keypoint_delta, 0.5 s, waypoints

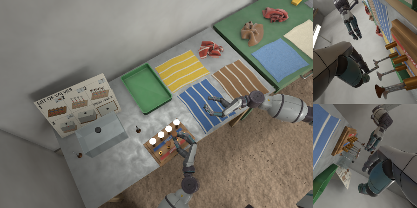R 234 1094 502, -90 1 45, -45 0 -90, 41, tips 21 27 153, 30 88 155, 6 89 154. L 44 1106 308, -66 4 75, -74 16 -65, 3, tips 21 -45 153, 29 -68 154, 5 -69 154. Base. Camera 1268, -6 91 42, 100 6 0

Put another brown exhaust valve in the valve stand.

R500500500502500504498500496t500500500 L502545503509473507504479500t501489497i500507497m500503499
